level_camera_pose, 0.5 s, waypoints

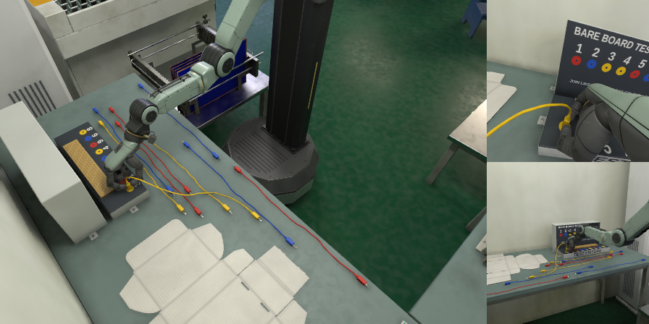R -385 958 670, 14 93 -35, -89 -3 -46, 4, tips 25 40 129, 24 70 131, 8 55 74, -14 52 66. Base. Camera 1761, 0 78 63, 100 0 0
R404739418514593465411497454004t500500500i500500500m500500500r500500500 B500500500

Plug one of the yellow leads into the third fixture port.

R402730422513594468411496454014t499493500i499509499m500499510r500498508
